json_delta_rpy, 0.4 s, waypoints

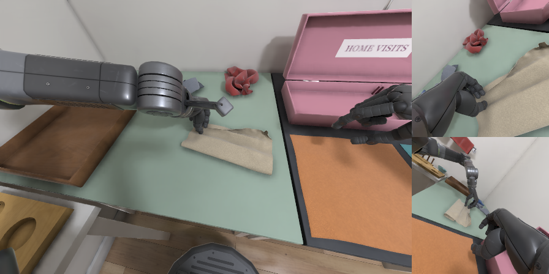R 497 -230 872, 13 48 -87, 22 84 50, 25, tips 15 19 124, 15 75 125, 6 43 74, -10 40 66, -22 39 59. L 538 106 795, 0 0 -100, -99 14 0, 12, tips 15 -33 125, 21 -60 125, 4 -60 125, -13 -61 122, -28 -63 109. Base. Head 12 32. Camera 260 17 1116, 59 17 -79, 19 -98 -7

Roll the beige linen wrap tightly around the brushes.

{"right": {"position": {"x": 0.2, "y": 0.1, "z": 0.0}, "thumb": {"thumb_x": 0.0, "thumb_y": 0.1, "thumb_z": 0.0}, "index": {"index_x": 0.0, "index_y": -0.2, "index_z": 0.0}, "middle": {"middle_x": 0.0, "middle_y": -0.2, "middle_z": -0.6}, "ring": {"ring_x": -0.1, "ring_y": 0.1, "ring_z": 0.0}, "little": {"little_x": 0.3, "little_y": -0.8, "little_z": -0.2}}, "left": {"position": {"x": 8.6, "y": -1.4, "z": -1.6}, "rotation": {"roll": 0.1, "pitch": 0.1, "yaw": 0.0}, "grip": 0.68, "thumb": {"thumb_x": -0.1, "thumb_y": 28.9, "thumb_z": -1.9}, "index": {"index_x": 0.0, "index_y": -30.7, "index_z": -1.4}, "middle": {"middle_x": 0.0, "middle_y": -30.2, "middle_z": -1.5}, "ring": {"ring_x": 1.0, "ring_y": -16.7, "ring_z": 0.0}, "little": {"little_x": -0.1, "little_y": -20.8, "little_z": 0.1}}, "base": {"forward": -0.1, "left": -0.1, "turn_left": 0.0}}
